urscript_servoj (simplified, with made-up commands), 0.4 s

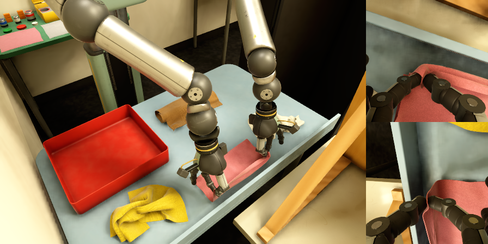R joints 83 2 -124 44 -47 3 -38, 736 -86 71, 33 0 -94, -94 0 -33, 0, tips 0 -9 144, 23 77 145, 0 8 146, -23 78 145. L joints 83 7 -129 46 -45 10 -115, 721 147 52, 24 0 -97, 24 -97 6, 0, tips 0 4 145, 23 -77 145, 0 -11 149, -23 -78 145. Torso joints 820. Base. Camera 984 -375 714, -58 41 -70, 60 80 -2
right: servoj([1.4406, 0.0272, -2.1713, 0.7701, -0.8199, 0.0533, -0.6589])
right: rq_move(255)
right: set_thumb([0.000, -0.009, 0.144])
right: set_index([0.023, 0.077, 0.145])
right: set_middle([0.000, 0.008, 0.146])
right: set_ring([-0.023, 0.078, 0.145])
left: servoj([1.4479, 0.1150, -2.2542, 0.7957, -0.7829, 0.1777, -1.9997])
left: rq_move(255)
left: set_thumb([0.000, 0.004, 0.145])
left: set_index([0.023, -0.077, 0.145])
left: set_middle([0.000, -0.011, 0.149])
left: set_ring([-0.023, -0.078, 0.145])
set_torso([0.820])
set_base([0.000, 0.000, 0.0000])

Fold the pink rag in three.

right: servoj([1.4067, -0.0073, -2.1843, 0.6967, -0.8556, 0.1306, -0.6824])
right: rq_move(254)
right: set_thumb([0.000, 0.000, 0.140])
right: set_index([0.023, 0.078, 0.144])
right: set_middle([0.000, -0.005, 0.140])
left: servoj([1.4028, 0.1223, -2.1823, 0.7657, -0.8242, 0.1430, -2.1303])
left: set_thumb([0.000, -0.006, 0.140])
left: set_middle([0.000, 0.010, 0.139])
set_base([0.000, 0.000, -0.0002])
